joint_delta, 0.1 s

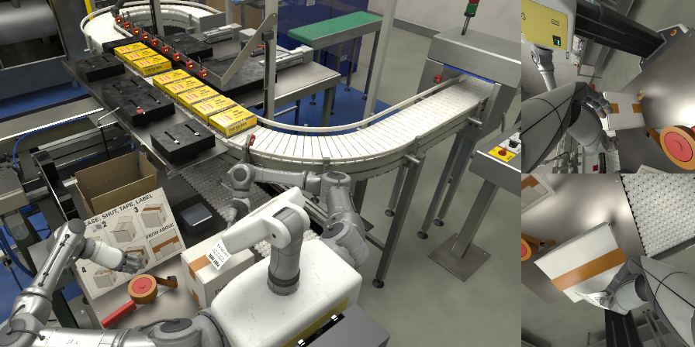R joints 53 55 -55 85 -73 92 -79, 520 -150 296, -50 79 -35, 1 -40 -91, 0, tips 18 44 134, 18 57 135, 7 48 70, -11 45 62. L joints 57 57 -52 90 127 -78 -129, 623 191 288, 29 -54 -79, 88 48 0, 46, tips 14 -20 134, 25 -81 135, 7 -82 136, -12 -82 131. Torso joints 760. Base. Camera -325 355 1362, 62 -47 -62, -60 -80 1

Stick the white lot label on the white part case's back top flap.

R515491486486502520527500t500506498i501494498m500500500r500500501 L493513494544491551569497t500498500i499503500m500503500r500502500 B500500500
